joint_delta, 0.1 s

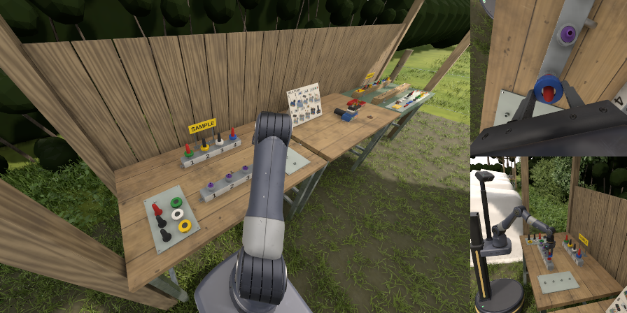R joints 42 54 53 0 73 -170, 500 -391 985, 0 1 -100, 78 62 0, 54. Torso joints 546. Base. Camera 11 106 1579, 62 -41 -67, -55 -84 0

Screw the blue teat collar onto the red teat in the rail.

R500515510500474500491 B500500500
